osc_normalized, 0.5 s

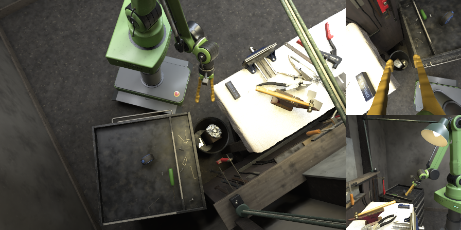R 424 -296 219, 19 -52 -84, -95 -32 -1, 60. Camera 354 -632 1326, -5 19 -98, 97 25 -1

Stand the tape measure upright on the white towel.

[-0.303, -0.586, -0.095, 0.000, 0.000, -0.559, -0.39]
